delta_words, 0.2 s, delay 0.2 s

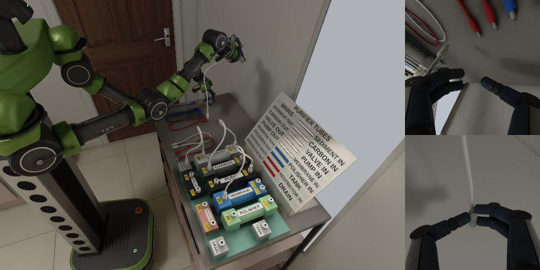R 175 453 1052, 39 21 89, -54 -74 41, 5, tips 0 -11 126, 12 11 130, -12 12 130. L 67 796 1071, 41 80 -45, 35 32 88, 26, tips 0 22 129, 12 -21 131, -12 -21 131. Base. Camera 1757, 1 70 72, 100 -1 0

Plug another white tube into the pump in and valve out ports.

R right 6 down 46 away 2 tipnear 2 ccw 2 tipright 3 close 5t500510495i500490495m500490495 L right 1 up 1 near 3 tipaway 0 open 1t500500500i500500500m500500500 B500500500
